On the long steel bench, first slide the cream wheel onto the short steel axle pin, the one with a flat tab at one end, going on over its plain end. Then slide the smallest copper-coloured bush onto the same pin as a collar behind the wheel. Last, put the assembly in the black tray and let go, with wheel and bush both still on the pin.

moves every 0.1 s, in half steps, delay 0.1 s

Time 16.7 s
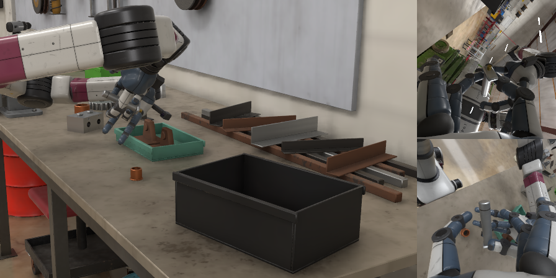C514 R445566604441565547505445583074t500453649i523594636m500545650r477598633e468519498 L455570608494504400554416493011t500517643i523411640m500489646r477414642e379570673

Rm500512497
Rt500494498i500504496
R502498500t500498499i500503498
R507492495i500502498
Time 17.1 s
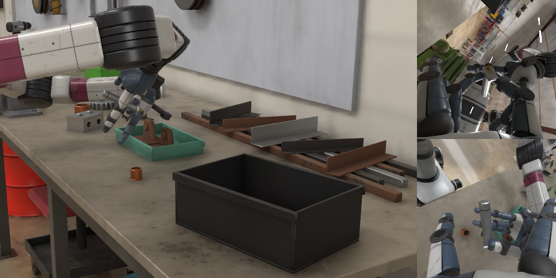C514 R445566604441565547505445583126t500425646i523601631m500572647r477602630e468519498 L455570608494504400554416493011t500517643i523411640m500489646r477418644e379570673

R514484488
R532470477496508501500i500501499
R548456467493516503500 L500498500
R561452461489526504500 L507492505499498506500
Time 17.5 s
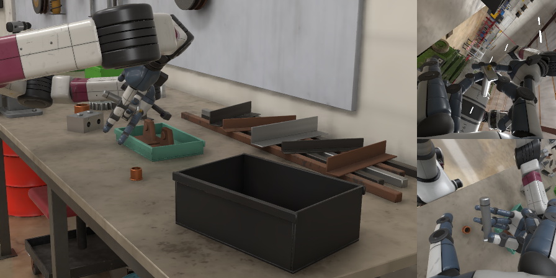C514 R449562602442566548507445584126t500425645i523603629m500573647r477602630e468518496 L455570608494504400554416494011t500517643i523411640m500489646r477418644e379570673

R571456461485536506500 L518486515495492515500
R582464467481544507500e485480467 L536478528489484529500
R589472474480546509500 L554472543486478538500
R596488483480548509500 L564476551485476544500e514496488
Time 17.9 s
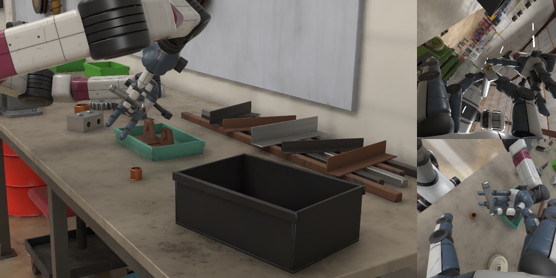C514 R464553594452569554530455584126t500425645i523603629m500573647r477602630e465513488 L459567611500500400563423500011t500517643i523411640m500489646r477418644e379569673

R597504490479548507500 L568482554484474546500e518496487
R593520499479548507500 L570488554484474548500e516490488
R590530509481546507500 L572492555484474548500
R584544518481546507500 L574498557484472548500
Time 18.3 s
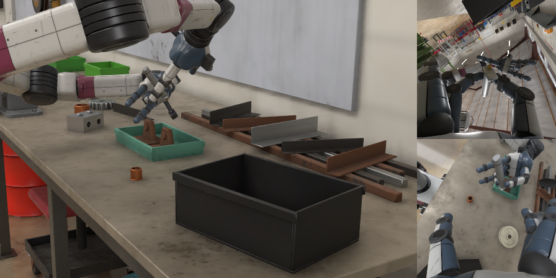C514 R484553592467575558561470573126t500425645i523603629m500573647r477602630e464510489 L473563623519492402583448520011t500517643i523411640m500489646r477418644e383567670

R581552524481548507500 L574502557484472548500e524484480
R578560529479550507500 L570508554484472548500e526482476
R576566531479550505500 L563516547487474544500
R569572534481550505500 L547516536490480533500
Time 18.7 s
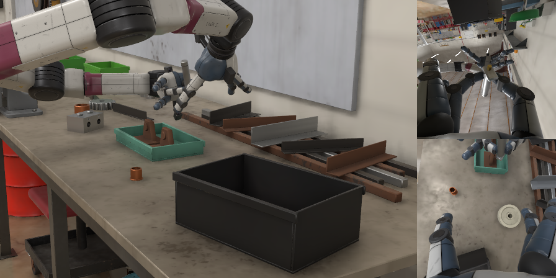C514 R502563596481581555584484552126t500425645i523603629m500574647r477602630e466509500 L489563634540491409589483541011t500517643i523411640m500489646r477418644e389563666

R565574535481550507500 L529516523492488521500
R561578536479550507500 L515508509496494510500
R559580538479548505500e504536596 L506502503
R553578537481546505500
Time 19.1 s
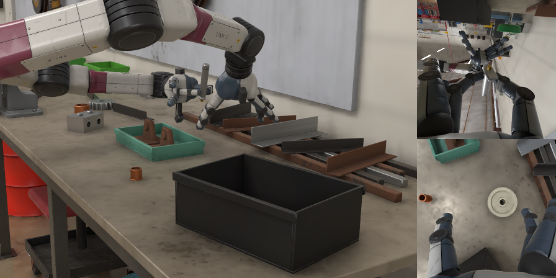C514 R517579603495588547598495520126t500425645i523603629m500574647r477602630e468512517 L496566640550493414586501550011t500517643i523411640m500489646r477418644e393559662

R545572532483542505500
R535556522488532502500
R520538515492520501500
R509520508496510499500
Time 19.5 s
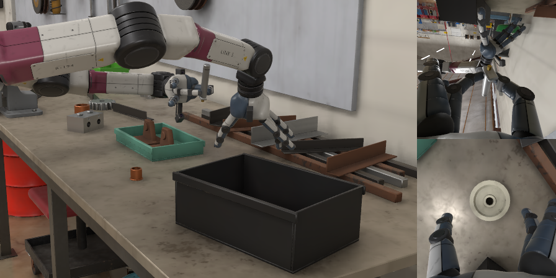C514 R527593609503593536600500491126t500425645i523603629m500574647r477602630e467522536 L496566640550494414586501550011t500517643i523411640m500489646r477418644e393560662

R504508503498504500500
R500502502
hold
R500502502t500504500m500496500
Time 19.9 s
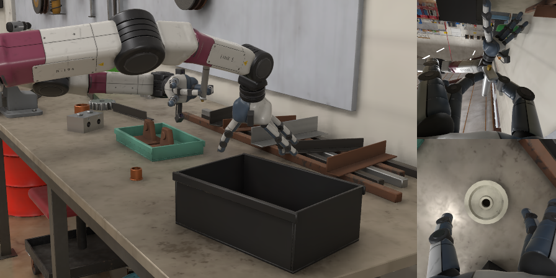C514 R528596610504594534599501486126t500425645i523603629m500574647r477602630e466525539 L496566640550494414586500550011t500517643i523411640m500489646r477418644e393560662

R502508502t500504501i500499501m500494502
R501518506t500513504i500495504m500479505r500498502
R502532512t500502500i500499500m500498501r500500499 L500500500
R501542516t500510503i500497502m500485503r500498501
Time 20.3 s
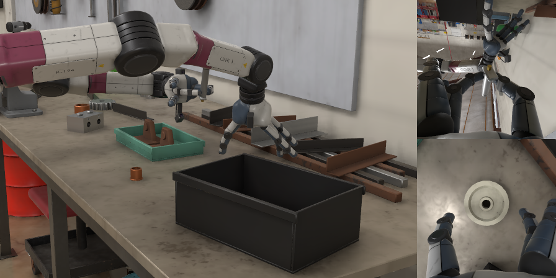C514 R528597610504594534599500487119t500429646i523602630m500566649r477602630e466526540 L496566640550494414586500550011t500517643i523411640m500489646r477418644e393560662

R501542516500500498500t500497497i500503497m500509496r500501498
R502534512t500503500i500501500m500495500r500502498
R502528511t500495498i500503498m500509497r500505496
R503524509t500501498m500503498
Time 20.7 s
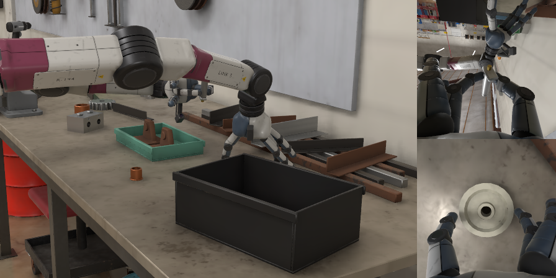C514 R528606613505594534599500487111t500433647i523601630m500562649r477598634e465534545 L496566640550494414586500550011t500517643i523411640m500489646r477418644e393560662

R501520508t500503498m500502498
R501512504t500505499
Rt500505499m500497499
R500502500t500499500m500496500 Lm500536476
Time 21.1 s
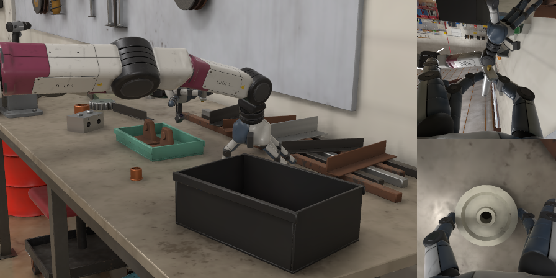C514 R529610615505594534599500487110t500436645i523601631m500564647r477601630e463539549 L496566640550494414586500550011t500517643i523411640m500489646r477418644e393560662

Rm500496500
Rt500504501i500501499m500492501
Rt500517502i500499501m500475502r500498502
Rt500528502i500496504m500458499r500495504
Rt500530501i500493506m500454497r500492506
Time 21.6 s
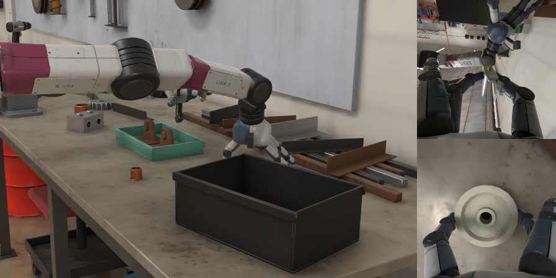C514 R529610615505594534599500487104t500438645i523600632m500559647r477601631e463539549 L496566640550494414586500550011t500518643i523411640m500489646r477418644e393560662

Rt500531500i500492506m500453495r500493506
R498498500r500493505
R501486496500502502500i500494504r500493504
R499470492502504502500i500494504r500493504
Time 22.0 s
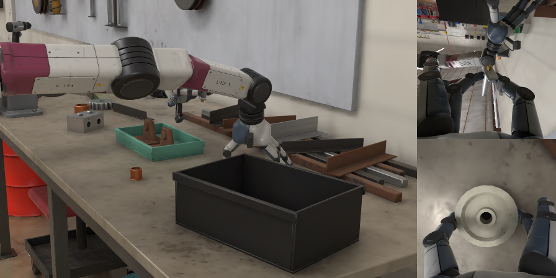C514 R528610615505594534599500487102t500439645i523592638m500559647r477592638e463539549 L496566640550494414586500550011t500518643i523411640m500489646r477418644e393560662

R496442485506506503500i500494504r500493504
R489418480508506503500i500495503r500493504
R479404478507508505500r500493504e513416433
R471402481507508507500
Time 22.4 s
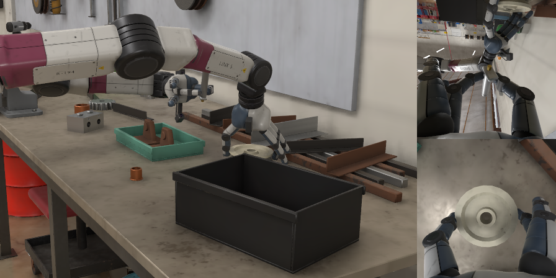C514 R527597612505593537598502482102t500439645i523586642m500559647r477583643e466527541 L496566640550494414586500550011t500518643i523411640m500489646r477418644e393560662

R462402484507508507500i500498501r500496501
R456404487507508507500
R451404490507508505500
R449406492507510505500i500498501r500499500
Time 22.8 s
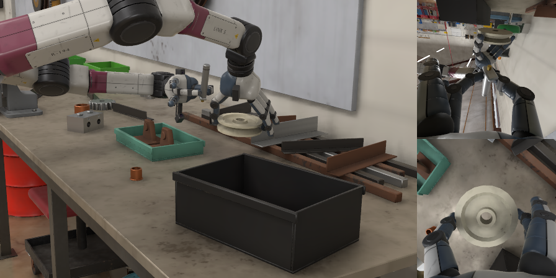C514 R519576609503591542597507476102t500439645i523584643m500559647r477578645e466510528 L496566640550494414586500550011t500518643i523411640m500489646r477418644e393559662

R444408495509510508500e479438454
R441408498509508508500e477444458
R440412504507508507500e475450466
R440418508507508507500e472452473
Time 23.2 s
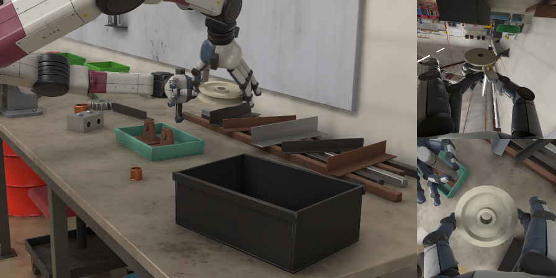C514 R507557608503588547595512470102t500439645i523582644m500559647r477577645e461496517 L496566640550494414586501550011t500518643i523411640m500489646r477418644e393559662

R439428516507508507500e472456483
R441438523507506505500
R456456523505504505500
R471478517504504503500
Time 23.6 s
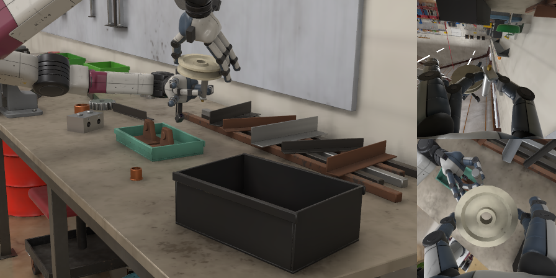C514 R495543612503586551592518466102t500439645i523582644m500559647r477577645e455486513 L496566640550494414586500550011t500518643i523411640m500489646r477418644e393559662

R488492512
hold
R500498500
hold
R500498500
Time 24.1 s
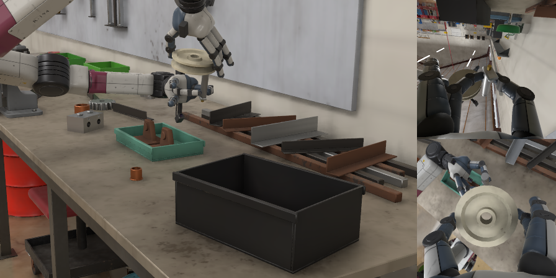C514 R492541614503585552592519464102t500439645i523582644m500559647r477577645e453484514 L496566640550494414586500550011t500518643i523411640m500489646r477418644e393559662

R504498511500500502500
R510498524
R519496542
R525494557498498502500 Lt500480492m500537475
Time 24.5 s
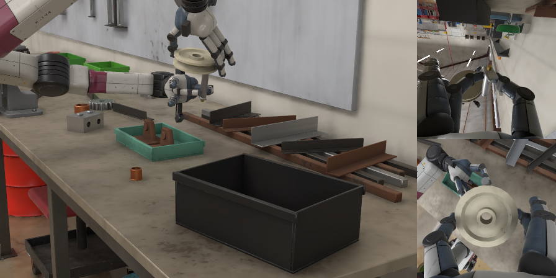C514 R494541617502586552591520464102t500439645i523582644m500559647r477577645e454485517 L496566640550494414586500550011t500518643i523411640m500489646r477418644e393559662

R528494563
R526496563500500502500
R520500548
R511504534500500500500
